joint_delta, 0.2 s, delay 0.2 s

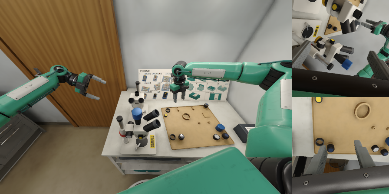R joints 106 61 -113 107 -82 93 38, 516 -380 239, -20 -12 -97, 11 -99 10, 53. L joints 81 37 -77 76 -41 77 -151, 646 95 327, -29 -81 -50, 9 -55 83, 110. Torso joints 714. Base. Camera 136 -26 691, 70 -22 -68, -30 -95 0

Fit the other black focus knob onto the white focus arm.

R490597456528443525358500 L500500500499500500499500 B500500500
